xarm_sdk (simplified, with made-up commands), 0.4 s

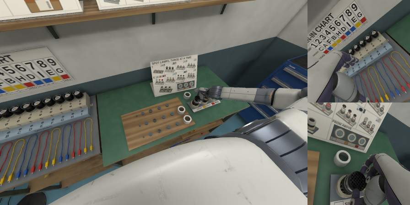R 437 -526 111, 3 5 -100, 86 -51 0, 25, tips 16 19 107, 16 74 108, 7 45 64, -10 42 57, -22 41 52. L 412 470 401, 0 0 -100, -100 0 0, 96, tips 15 12 123, 21 -106 124, 4 -106 125, -13 -107 122, -28 -104 102. Base. Head -22 55. Camera 117 -27 746, 53 -21 -82, -37 -93 0
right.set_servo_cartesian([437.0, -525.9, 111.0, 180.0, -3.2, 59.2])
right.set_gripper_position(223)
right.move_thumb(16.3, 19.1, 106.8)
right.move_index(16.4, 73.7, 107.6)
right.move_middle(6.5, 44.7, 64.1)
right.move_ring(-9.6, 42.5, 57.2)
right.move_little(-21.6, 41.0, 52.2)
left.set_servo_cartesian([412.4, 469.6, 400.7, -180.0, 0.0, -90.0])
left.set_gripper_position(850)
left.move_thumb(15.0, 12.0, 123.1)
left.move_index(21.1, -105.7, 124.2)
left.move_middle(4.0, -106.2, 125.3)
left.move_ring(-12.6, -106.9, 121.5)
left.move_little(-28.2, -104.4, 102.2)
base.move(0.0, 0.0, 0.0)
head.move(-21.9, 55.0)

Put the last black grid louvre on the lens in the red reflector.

right.set_servo_cartesian([437.9, -602.9, 113.6, 179.9, -2.9, 40.7])
right.set_gripper_position(88)
right.move_thumb(16.4, 22.5, 105.6)
right.move_index(17.5, 69.7, 106.4)
right.move_middle(6.5, 44.8, 64.1)
right.move_ring(-9.7, 42.7, 57.1)
right.move_little(-21.3, 41.0, 52.2)
left.set_servo_cartesian([412.4, 469.5, 400.8, -180.0, 0.0, -90.0])
base.move(0.0, 0.2, 0.0)
